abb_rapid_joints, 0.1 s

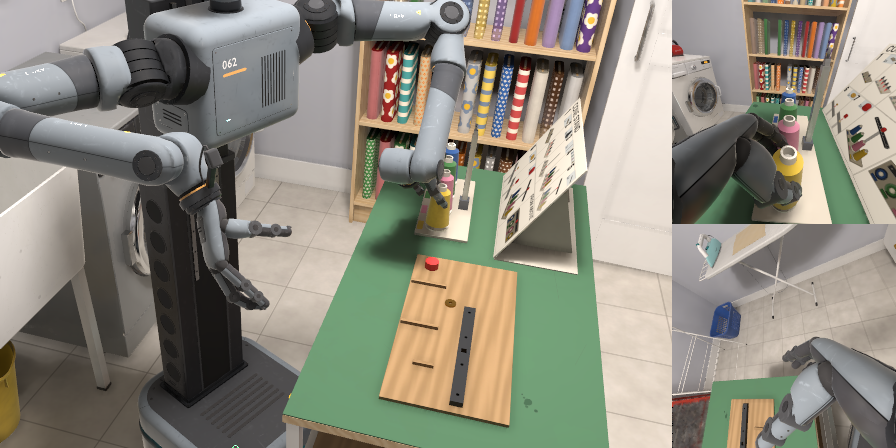R joints -44 85 38 133 -111 49 -40, 457 -287 292, 63 62 -45, 26 -72 -64, 96, tips 17 -13 122, 29 106 123, 6 107 125, -18 107 121. L joints 76 68 -114 115 -120 98 42, 362 377 100, 43 46 -78, 73 -69 0, 44, tips 17 -14 124, 26 -74 125, 6 -75 125, -13 -42 57. Torso joints 727. Base. Camera 1055 -881 916, -53 66 -54, 76 65 4
T_ROB_R: MoveAbsJ [-44.4,84.6,38.2,132.8,-111.1,49.0,-39.7], vmax, fine, tool0;
T_ROB_R: g_MoveTo 96.0;
T_ROB_R: Set_thumb [16.9,-12.7,121.9];
T_ROB_R: Set_index [29.1,106.0,123.5];
T_ROB_R: Set_middle [5.6,107.0,124.6];
T_ROB_R: Set_ring [-18.0,106.8,121.1];
T_ROB_L: MoveAbsJ [75.9,68.4,-113.8,114.7,-120.2,97.6,41.6], vmax, fine, tool0;
T_ROB_L: g_MoveTo 43.8;
T_ROB_L: Set_thumb [16.9,-14.5,123.6];
T_ROB_L: Set_index [26.0,-74.3,124.8];
T_ROB_L: Set_middle [5.6,-75.3,124.6];
T_ROB_L: Set_ring [-13.5,-42.2,56.9];
Set_torso [727.4];
Set_base [0.0,0.0,0.0];

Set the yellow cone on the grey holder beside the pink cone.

T_ROB_R: Set_index [29.1,105.9,123.5];
T_ROB_L: g_MoveTo 49.5;
T_ROB_L: Set_thumb [16.9,-11.0,123.6];
T_ROB_L: Set_index [26.5,-78.8,124.8];
T_ROB_L: Set_middle [5.6,-79.8,124.6];
T_ROB_L: Set_ring [-13.3,-41.4,57.4];
